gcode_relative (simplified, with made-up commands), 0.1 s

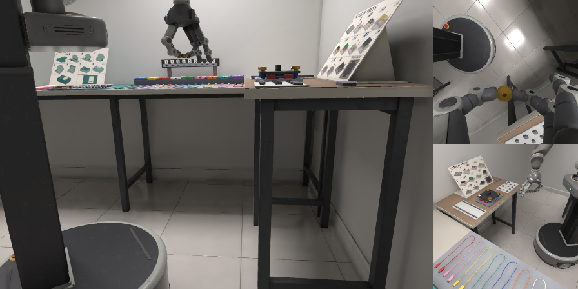R 441 -1 949, 0 0 -100, 99 15 0, 24, tips 0 -27 158, 30 96 176, 0 20 160, -30 95 176. Base. Camera -47 -997 909, 51 82 -26, 85 -53 -2

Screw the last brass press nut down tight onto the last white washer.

G91 G1 X0.3 Y0.0 Z7.6 A0.0 B0.0 C0.0 S9.4
